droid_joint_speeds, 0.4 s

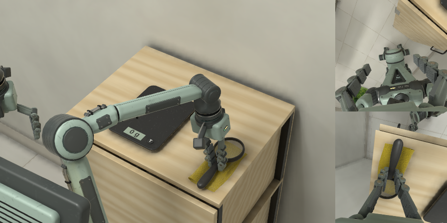R joints 153 -13 114 101 24 74 -23, 360 -497 26, -6 -12 -99, 69 71 -13, 17. L joints 155 13 -112 78 -29 103 -121, 407 -4 164, 0 0 -100, 0 -100 0, 116. Torso joints 268. Camera -560 -248 1112, 72 -10 -69, -17 -98 -4

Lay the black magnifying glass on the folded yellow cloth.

[-0.01, 0.00, 0.00, 0.01, 0.01, -0.02, 0.00, 1.00, 0.00, 0.00, 0.00, 0.00, 0.00, 0.00, 0.00, 0.00, 0.000]
